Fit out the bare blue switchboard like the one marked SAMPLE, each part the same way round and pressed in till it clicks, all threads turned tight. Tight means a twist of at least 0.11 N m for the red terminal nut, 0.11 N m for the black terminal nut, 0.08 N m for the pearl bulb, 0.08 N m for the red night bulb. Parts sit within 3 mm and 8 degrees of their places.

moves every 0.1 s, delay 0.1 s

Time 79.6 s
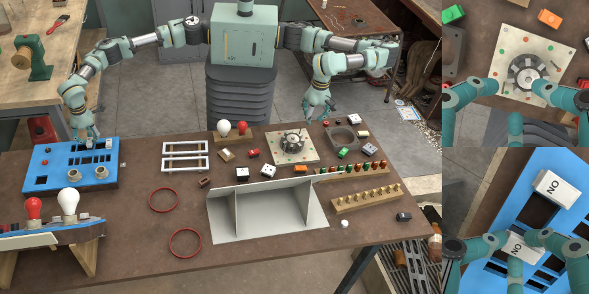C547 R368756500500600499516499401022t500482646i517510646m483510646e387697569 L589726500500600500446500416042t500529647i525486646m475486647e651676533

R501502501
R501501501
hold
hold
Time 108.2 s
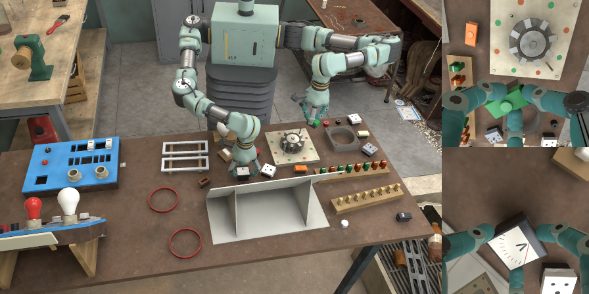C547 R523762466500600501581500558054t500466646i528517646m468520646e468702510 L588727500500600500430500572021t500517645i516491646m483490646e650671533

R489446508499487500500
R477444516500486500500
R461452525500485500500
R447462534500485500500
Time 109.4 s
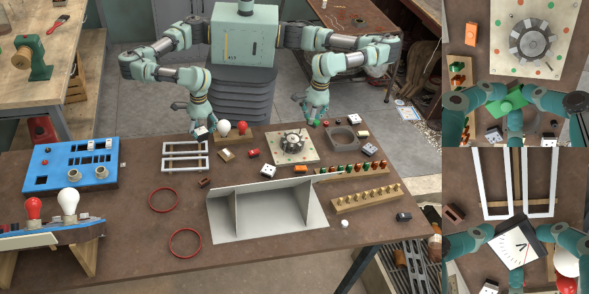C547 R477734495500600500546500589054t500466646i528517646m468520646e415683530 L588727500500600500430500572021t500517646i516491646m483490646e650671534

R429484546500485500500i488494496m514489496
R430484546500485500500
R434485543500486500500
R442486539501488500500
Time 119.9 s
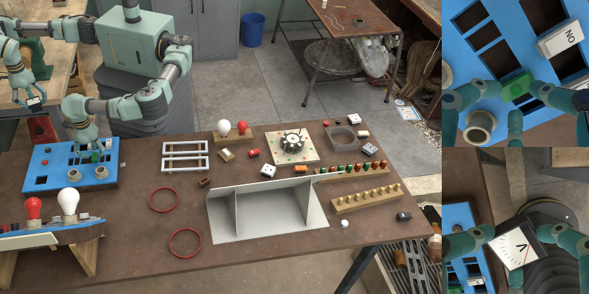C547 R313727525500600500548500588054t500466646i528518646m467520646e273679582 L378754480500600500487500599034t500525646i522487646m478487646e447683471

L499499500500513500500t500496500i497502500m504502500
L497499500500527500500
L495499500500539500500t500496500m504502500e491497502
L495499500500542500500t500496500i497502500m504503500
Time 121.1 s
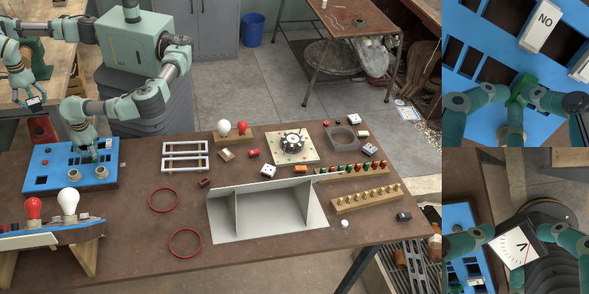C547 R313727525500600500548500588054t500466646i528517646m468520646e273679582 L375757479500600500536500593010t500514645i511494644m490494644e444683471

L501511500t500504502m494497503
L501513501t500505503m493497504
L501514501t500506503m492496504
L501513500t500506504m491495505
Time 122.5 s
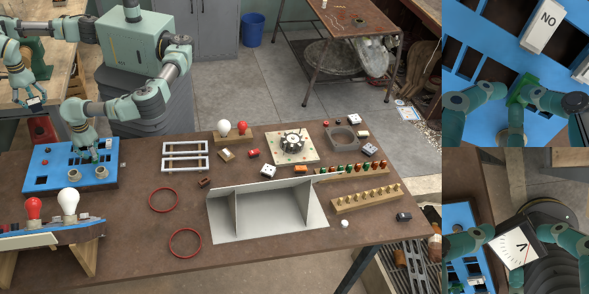C547 R313727523500600500549500587054t500466646i528517646m468520647e274679579 L375758479500600500533500594028t500522646i520488647m481490646e443684471

R520497435500508500500 L527472499500469500500t500518501m480488501
R525497425499509501500 L546464497500464501500t500494498m496497499
R526497420499510501500 L560463496500462501500t500486498m511505498
R526498419499510501500 L571467496500462500500t500486499m514508499
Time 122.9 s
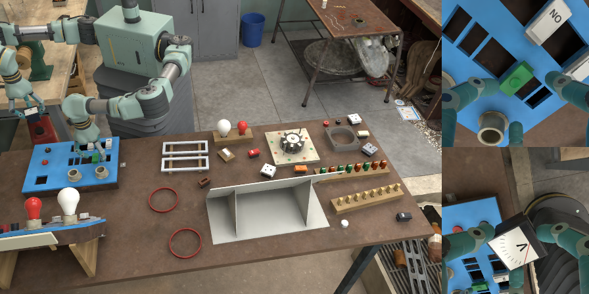C547 R318727503500600500556500583054t500466646i528517646m468520647e281677559 L383750478500600500502500600059t500540648i525486647m461478648e455679470

R525499418499510500500 L575470495500462500500t500493499m511506499
R524500418499510500500 L577471495500462500500m506504499e577492508
R524501418499510500500 L578472495500462500500e578495513
R523507423499511501500 L578472494500462500500t500499500
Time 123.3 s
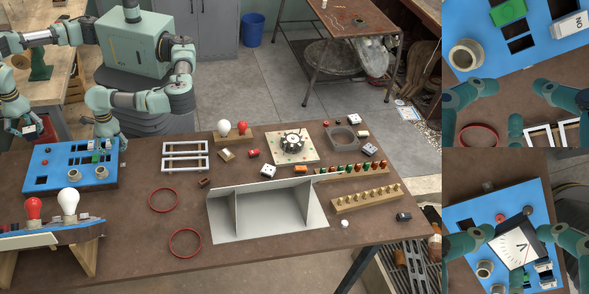C547 R325727478501600500564499576054t500466646i528518646m468520647e296676538 L406741476499600500462500593043t500530647i525486647m474485647e479676471

R521516430498511501500 L579472495500462499500m501500500
R516530447498510501500 L578472495500462499500
R510543465498510500500 L576472496500463499500
R504551482499509500500 L568475496500467500500
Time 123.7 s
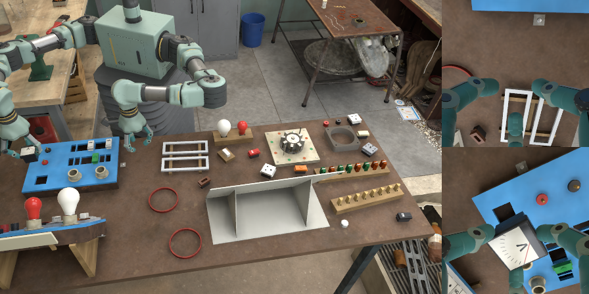C547 R332732456500600500573500569054t500466646i528518646m468520647e312680524 L430733474500600499428500570042t500529647i525486647m475485647e503674480

R501552493499508500500 L557479498500472500500
R500543499 L537485499500481500500
R499531501 L520491500
R499518501
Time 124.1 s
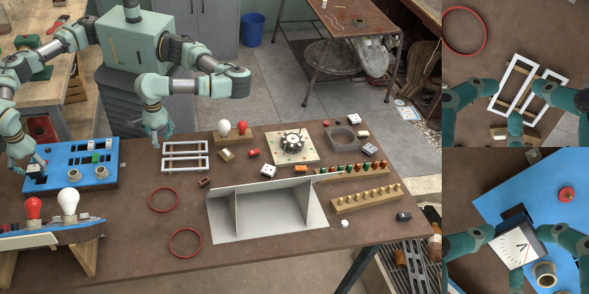C547 R333748453500600499578500563054t500466646i528518646m468520647e314689522 L447727472499600499412500547042t500529647i525486647m475485647e517674488

hold
hold
hold
hold
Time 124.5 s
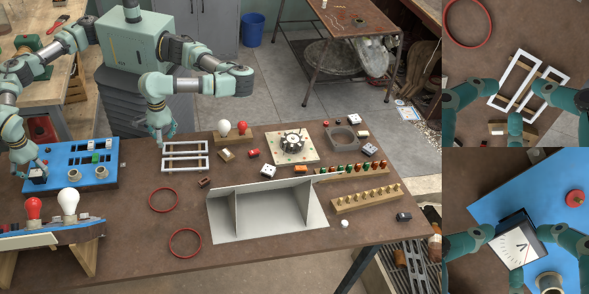C547 R332751453500600499578501563054t500466646i528518646m468520647e314691522 L448727472500600499411500545042t500529647i525486647m475485647e517674488

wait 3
L498499502
L497499502
Ri488495496
hold
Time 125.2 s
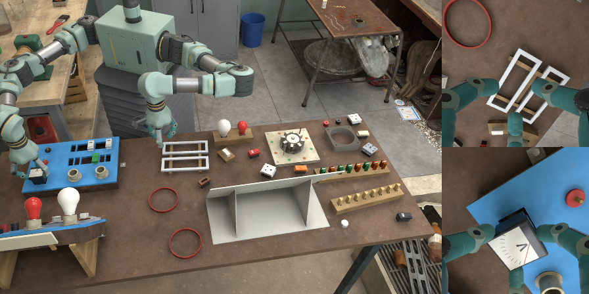C547 R332751453500600499578501563054t500466646i528518646m467520647e314691522 L448727472500600499411500545042t500529647i525486647m475485647e517674488

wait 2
R499499502
R498499503501500499500
hold
R497500503
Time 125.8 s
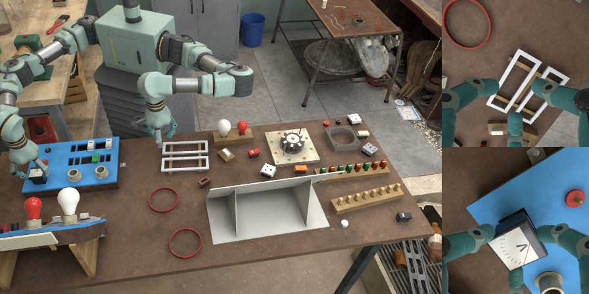C547 R332751453501600500578500563054t500467646i528518646m467520647e314691522 L448727472500600499411500545042t500529647i525486647m475485647e517674488

R498501503
R499503503
R499504502
R500505502i489493497m515489495
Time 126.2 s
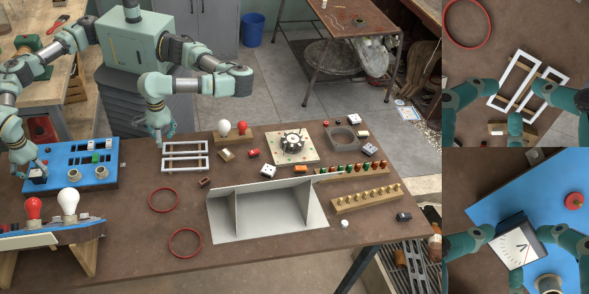C547 R332752453501600500578499563054t500467646i528518646m467520647e313692522 L448727472500600499411500545042t500529647i525486647m475485647e517674488

R500504502
R500503502
hold
hold
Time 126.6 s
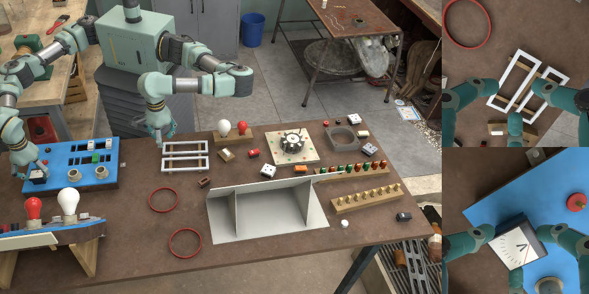C547 R332754453501600500578500563054t500467646i528518647m467520647e313693522 L448727472500600499411500545042t500529647i525486647m475485647e517674488

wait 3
R500499502
hold
hold
R500502502
R500505502
R500509502
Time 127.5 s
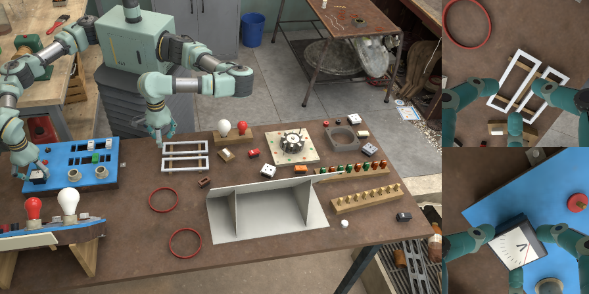C547 R332755453501600500578499563054t500467646i528518647m467520647e313693522 L448727472500600499411500545042t500529647i525486647m475485647e517674488

R500512502
R500512501
R500510502
R500506502
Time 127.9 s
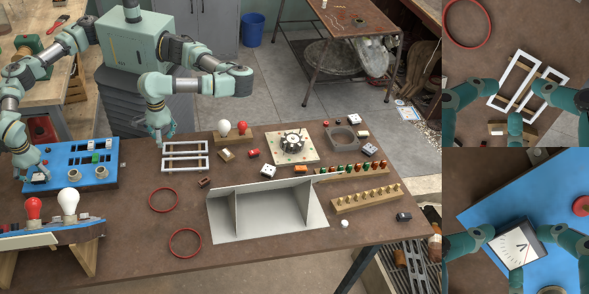C547 R332759453501600500578499563054t500466646i528518647m467520647e314696522 L448727472500600499411500545042t500529647i525486647m475485647e517674488

R500503502
hold
hold
Ri489493496m515490495
hold
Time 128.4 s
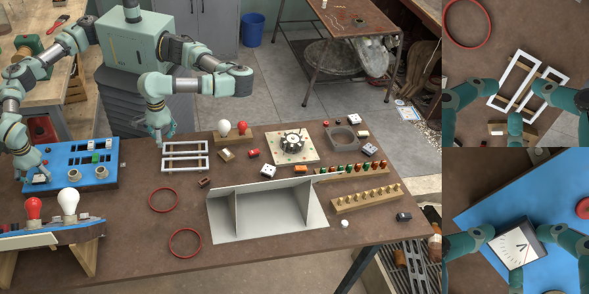C547 R332760453501600500578500563054t500466646i528517646m467520647e314696522 L448727472500600499411500545042t500529647i525486647m475485647e517674488

Rt500509498i491495497m512493497
Rt500503499i497498499m504497499
Rt500499500i501501500m499500500
Rt500498500i502501500m498501500
Rt500497500i503502500m497502500
Rt500497500i503502500m497502500
Rt500497500
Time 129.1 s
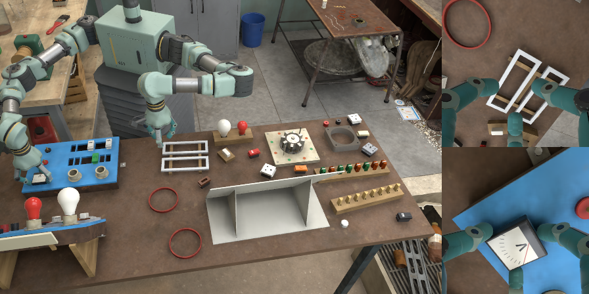C547 R332760453501600500578499563060t500463646i530519647m465521647e314696522 L448727472500600499411500545042t500529647i525486647m475485647e517674488

Ri504502500m500499500
R499498502t500498500
R499494502
R500489502i502500500m501499500
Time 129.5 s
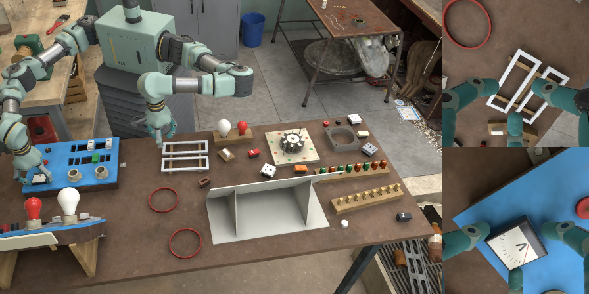C547 R332760453501600500578499563065t500460646i534521647m464521647e314696522 L448727472500600499411500545042t500529647i525486647m475485647e517674488

R501486502
R501486503
R501490503
hold
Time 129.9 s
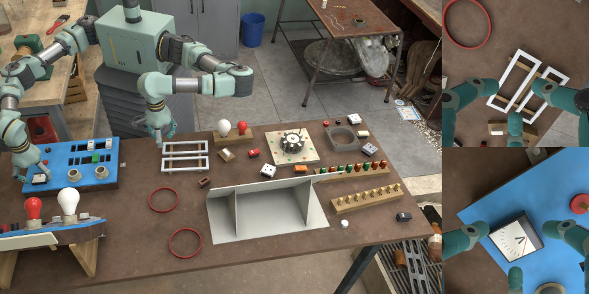C547 R332756454501600500578500563066t500460646i535521647m464521647e313694522 L448727472500600499411500545042t500529647i525486647m475485647e517674488

R500496502
hold
hold
hold
Rt500504500i497498500m504498500
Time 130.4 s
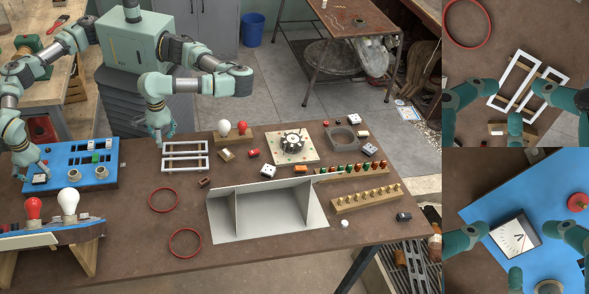C547 R332755454501600500578499563066t500460646i535521647m464521647e313693522 L448727472500600499411500545042t500529647i525486647m475485647e517674488

Rt500511500i490494500m511494500
Rt500511500i490494500m511494500
Rt500511500i490494500m511493500
Rt500505501i495497500m504497500
Rt500504499i495497498m506496498
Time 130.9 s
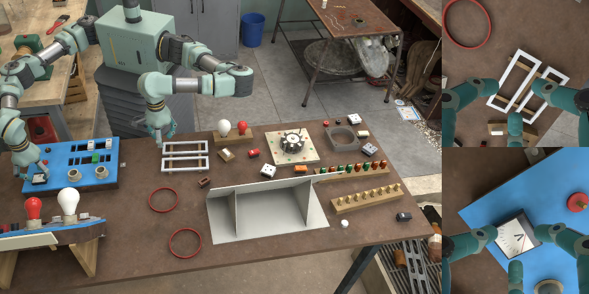C547 R332755454501600500578500563040t500473646i525514647m476514647e313693522 L448727472500600499411500545042t500529647i525486647m475485647e517674488

Rt500502500i497498500m503498500
Rt500504500i496498500m504498500
hold
Rt500502499i497498499m504498498
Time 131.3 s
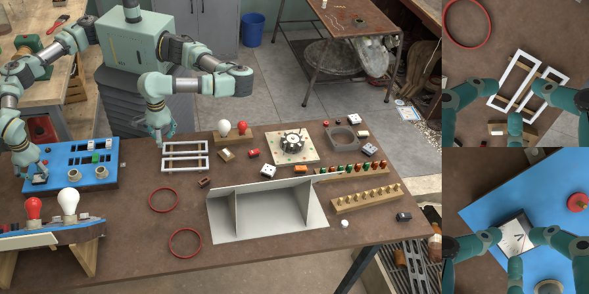C547 R332755454501600500578500563031t500476646i521512646m480511647e313693522 L448727472500600499411500545042t500529647i525486647m475485647e517674488

Rt500507497i492495496m509495496
R500502502t500501500i499499500m500500501
R499505501t500499501m497501501
R499508501500500501500
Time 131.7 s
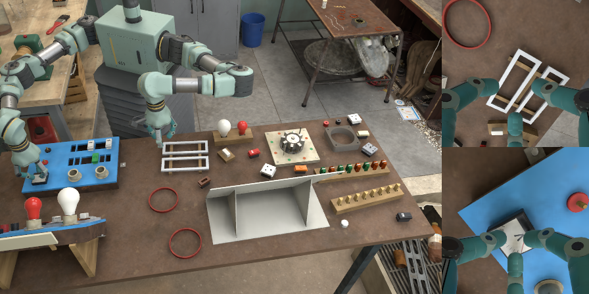C547 R332756454501600500578500563022t500480645i516509645m484509645e313694522 L448727472500600499411500545042t500529647i525486647m475485647e517674488

R499508501i502501501m498501501
R500509502
R500512502
R500515502501500500500t500499501i501501501m499501501
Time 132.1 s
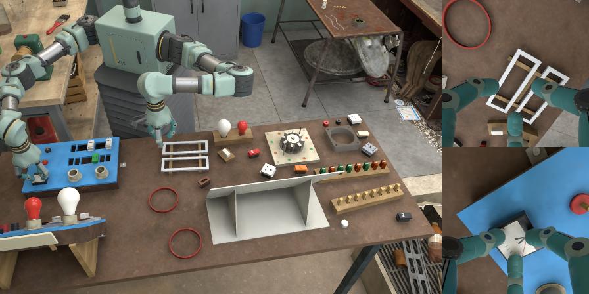C547 R332757453500600499578501563026t500478646i518510646m482510646e314695522 L448727473500600499411500545042t500529647i525486647m475485647e517674488

R499518502
R499519502
R499521503m498501501
Ri501501502
